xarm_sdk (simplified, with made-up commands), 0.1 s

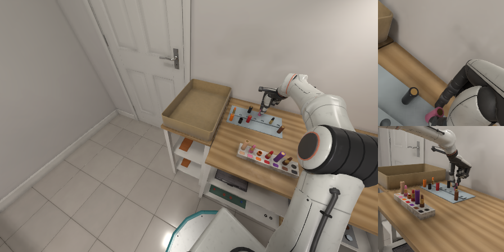R 780 337 54, 0 0 -100, 89 45 0, 7, tips 21 44 177, 23 82 179, 9 62 91, -14 58 81, -31 58 73. Base. Camera -3 214 611, 46 47 -75, 72 -70 0
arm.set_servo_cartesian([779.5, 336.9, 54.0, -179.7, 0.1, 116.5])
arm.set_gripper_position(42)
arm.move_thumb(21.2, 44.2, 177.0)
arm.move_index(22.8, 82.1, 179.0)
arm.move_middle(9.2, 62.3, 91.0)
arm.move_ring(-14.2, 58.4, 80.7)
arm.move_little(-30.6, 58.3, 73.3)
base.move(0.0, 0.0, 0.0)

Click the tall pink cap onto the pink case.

arm.set_servo_cartesian([778.7, 337.4, 59.5, -179.7, 0.1, 116.5])
arm.set_gripper_position(0)
arm.move_thumb(22.4, 53.4, 175.0)
arm.move_index(23.7, 73.2, 176.4)
arm.move_middle(9.2, 63.1, 90.5)
arm.move_ring(-14.3, 60.3, 79.9)
arm.move_little(-30.4, 58.9, 73.2)
base.move(0.0, -0.1, 0.0)
